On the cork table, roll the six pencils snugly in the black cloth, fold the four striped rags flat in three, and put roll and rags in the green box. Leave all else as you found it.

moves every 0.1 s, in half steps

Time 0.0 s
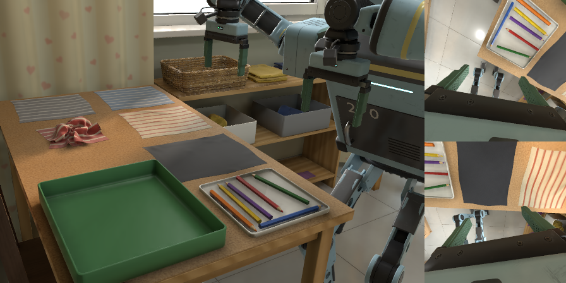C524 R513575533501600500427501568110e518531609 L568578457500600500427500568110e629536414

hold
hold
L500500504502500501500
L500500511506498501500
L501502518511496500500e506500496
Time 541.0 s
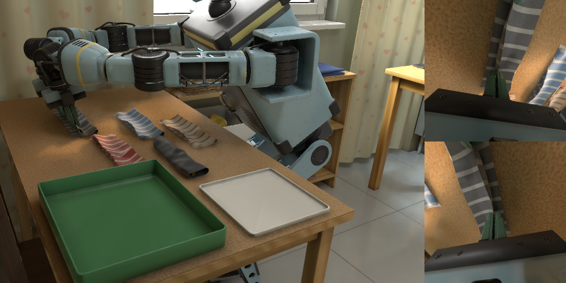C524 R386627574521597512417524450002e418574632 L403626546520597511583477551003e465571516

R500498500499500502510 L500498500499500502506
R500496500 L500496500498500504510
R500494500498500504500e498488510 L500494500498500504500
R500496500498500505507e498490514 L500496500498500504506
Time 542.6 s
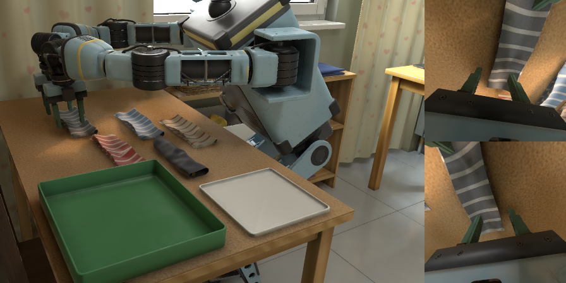C524 R383625572507600504415508449057e418571638 L400624544506600503585493552058e466569509

R495498496497500503500 L495496496497500503500
R496498498 L496498498
hold
hold
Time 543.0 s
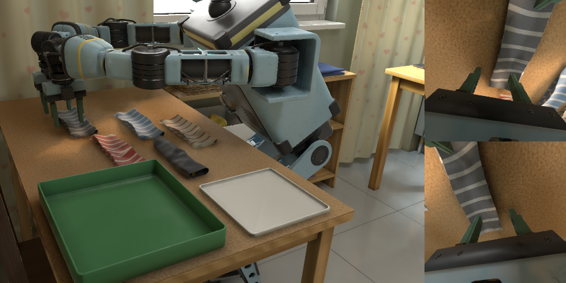C524 R382624572505600502414505448060e418571638 L399623544504600501585496552061e466568509

hold
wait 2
R502484501 L502482501
R504466502 L504466502
R505462502 L505462502
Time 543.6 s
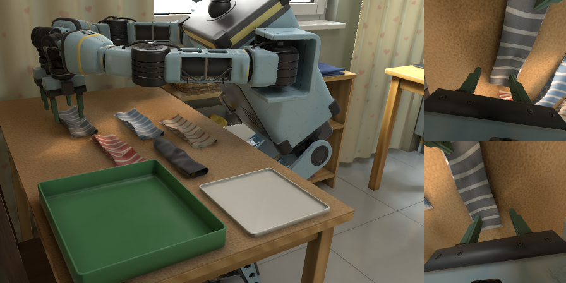C524 R383619572505600502414505448060e417570639 L399618544504600501585496552061e466566509

R507472503 L507472503
R509480504 L509480504
R514486504 L512486503
R520490500500502500500 L517490501
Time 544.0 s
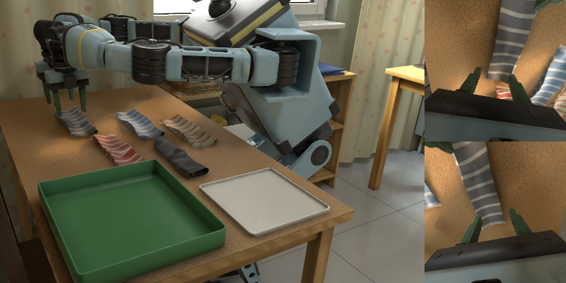C524 R385615573505600502414505449060e417568640 L402614545504600501585496552061e466564507

R525492498 L523492497500502500500e507490470
R532492497500502500500 L530492496
R538492497500502500503 L535492494500502500503
R544492493500504500500 L542492494499504502500
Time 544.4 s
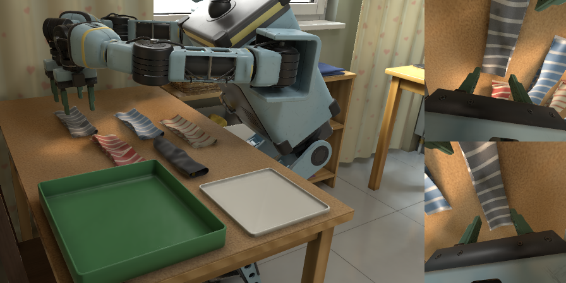C524 R393614572504600502413505450063e417568643 L409612544503600501586496551064e468563499

R550494491500504500500e500492509 L545494491499504502500
R557494490499504502500 L550494489500504500500
R562494488499504502504 L556494487500504500503
R569494487500504500500 L563496486500506500500
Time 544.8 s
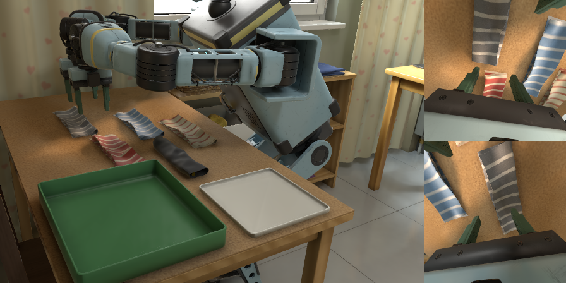C524 R406612569503600501412503453067e418567645 L420611542502600501588498548067e472563488

R574496484500506500500 L565496485500506500500
R579498484500506500500 L571496483500506500500e530496447
R584498482500506500504 L575498483500506500505e531494448
R589496480500506500500 L580498481500506500500
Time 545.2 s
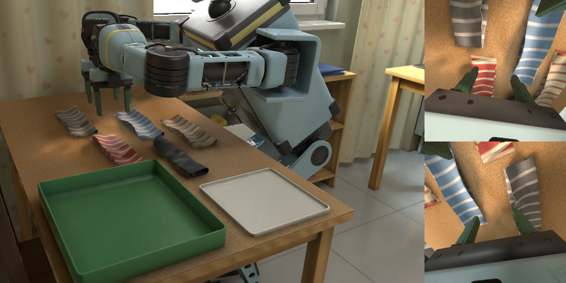C524 R423612566502600501410502457071e417568643 L436611538501600500590499543072e479562477

R592496479499508502503e499492471 L585498480500508500503
R598498480499508502500e501490463 L589498480499508502500
R596500481500508500500 L585498480497508501500
R560502487 L554498486
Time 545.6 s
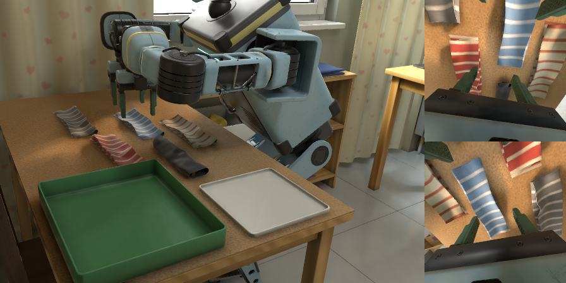C524 R443611562501600501407501462074e417566635 L454610534499600499592501538075e487562466

R519502495
L500502500501500498500
hold
L500500500
